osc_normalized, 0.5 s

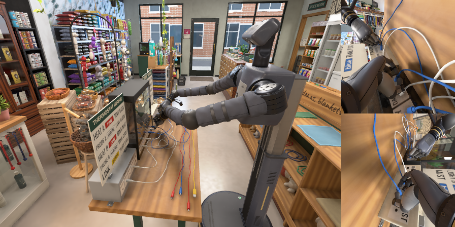R 629 -392 922, 67 1 -74, 0 100 0, 6, tips 18 31 106, 18 62 108, 7 43 73, -10 41 62, -22 39 57. L 628 -166 922, 66 12 -74, 0 99 16, 7, tips 20 -31 107, 19 -61 108, 6 -45 63, -10 -43 56, -22 -42 50. Base. Camera 388 901 1526, 10 -91 -41, -99 -11 0

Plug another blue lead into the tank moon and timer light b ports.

[0.000, 0.000, 0.000, 0.000, 0.000, 0.000, 0.86, 0.000, 0.000, 0.000, 0.000, 0.000, 0.000, 0.000, 0.000, 0.000, 0.001, -0.006, 0.018, -0.004, 0.000, 0.007, -0.001, 0.009, -0.007, 0.000, 0.000, 0.000, 0.85, 0.002, -0.006, -0.003, 0.000, 0.000, 0.000, 0.000, 0.000, 0.000, 0.000, 0.000, 0.000, 0.000, 0.000, 0.000, 0.000, 0.000, 0.000]
